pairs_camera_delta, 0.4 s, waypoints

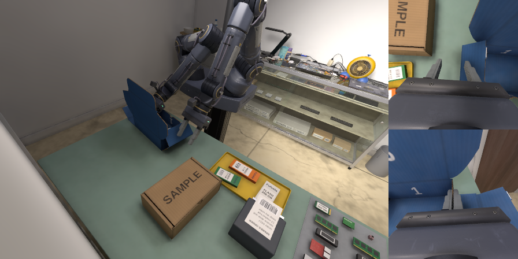R -269 -70 888, -67 69 -26, -71 -50 50, 2. L -37 33 732, -48 86 19, -70 -50 51, 56. Base. Camera 1405, 10 -77 -63

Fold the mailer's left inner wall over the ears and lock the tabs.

R: position x=+0 y=+3 z=+2 rotation rx=-0.9 ry=-0.9 rz=+0.7 grip=-2 | L: position x=-34 y=-32 z=+20 rotation rx=-2.6 ry=-1.8 rz=+1.9 grip=+1 | base forward=+0 left=+0 turn_left=+0.0
